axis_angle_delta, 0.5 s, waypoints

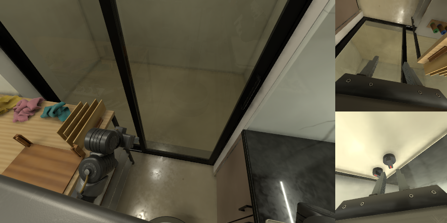R 257 -706 68, 40 -30 -86, 60 80 0, 28. L 420 270 189, 56 0 -83, 0 100 0, 67. Base. Camera 125 19 772, 63 16 -76, 25 -97 0

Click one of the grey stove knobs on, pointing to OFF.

right position: 0.1 0.1 -2.6; rotation: -0.19 0.70 -0.69 0.7
left position: 0.0 0.0 0.0
base: 0.0 0.0 0.0
